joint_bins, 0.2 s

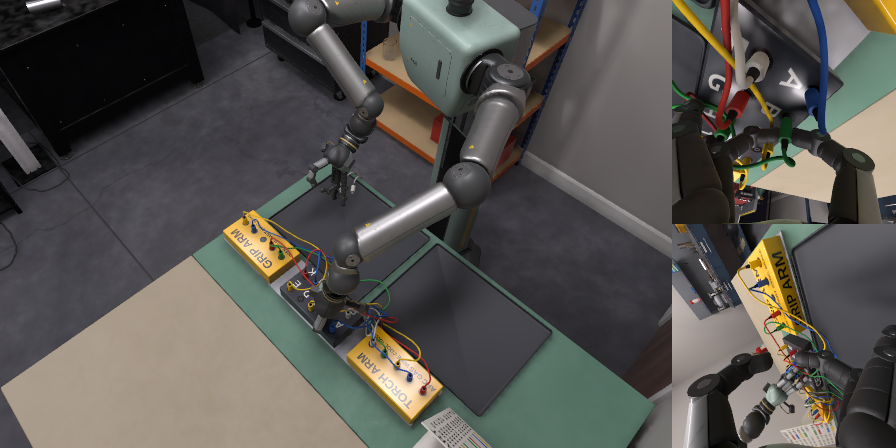R joints 106 -5 -124 118 -67 -58 35, 530 75 151, 81 27 -52, -57 13 -81, 23, tips 0 -21 128, 23 103 129, 0 19 130, -23 102 129. L joints 95 42 -119 58 -55 23 -22, 687 397 69, 18 -18 -97, 71 70 0, 8, tips 0 15 129, 23 -91 138, 0 -11 131, -23 -87 141. Torso joints 807. Base. Camera 914 938 1271, -27 -52 -81, -88 47 -1

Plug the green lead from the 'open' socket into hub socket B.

128 128 128 128 129 128 127 45 128 128 128 128 128 128 128 128 128 128 128 128 125 128 128 126 130 128 127 0 128 128 128 128 128 128 128 128 128 128 131 129 128 128 128 128
